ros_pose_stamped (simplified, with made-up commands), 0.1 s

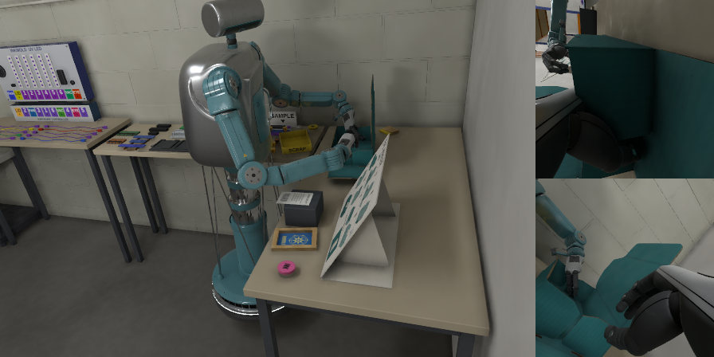R 474 -48 109, 28 64 -71, 28 65 70, 24, tips 19 30 123, 21 69 126, 4 70 125. L 525 276 16, 66 -16 -73, 18 98 -5, 1, tips 14 -34 125, 20 -47 124, 4 -53 124. Base. Camera 461 -1526 811, -19 86 -47, 98 16 -12
right_pose: {position: {x: 0.4741, y: -0.0479, z: 0.1089}, orientation: {x: 0.187, y: 0.906, z: 0.372, w: 0.078}}
right_gripper: {position: 0.0240}
right_thumb: {thumb_x: 0.0192, thumb_y: 0.0304, thumb_z: 0.1234}
right_index: {index_x: 0.0208, index_y: 0.0691, index_z: 0.1256}
right_middle: {middle_x: 0.0043, middle_y: 0.0696, middle_z: 0.1251}
left_pose: {position: {x: 0.5247, y: 0.2760, z: 0.0164}, orientation: {x: 0.076, y: 0.928, z: -0.055, w: 0.361}}
left_gripper: {position: 0.0009}
left_thumb: {thumb_x: 0.0142, thumb_y: -0.0343, thumb_z: 0.1246}
left_index: {index_x: 0.0205, index_y: -0.0469, index_z: 0.1244}
left_middle: {middle_x: 0.0042, middle_y: -0.0534, middle_z: 0.1239}
base: {forward: 0.0000, left: 0.0000, turn_left: 0.000}

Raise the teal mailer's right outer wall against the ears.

right_pose: {position: {x: 0.4727, y: -0.0808, z: 0.1180}, orientation: {x: 0.185, y: 0.905, z: 0.375, w: 0.075}}
right_gripper: {position: 0.0293}
right_thumb: {thumb_x: 0.0155, thumb_y: 0.0248, thumb_z: 0.1244}
left_pose: {position: {x: 0.5224, y: 0.2736, z: 0.0009}, orientation: {x: 0.080, y: 0.920, z: -0.061, w: 0.379}}
left_gripper: {position: 0.0000}
left_thumb: {thumb_x: 0.0162, thumb_y: -0.0463, thumb_z: 0.1212}
left_index: {index_x: 0.0203, index_y: -0.0440, index_z: 0.1231}
left_middle: {middle_x: 0.0043, middle_y: -0.0535, middle_z: 0.1239}
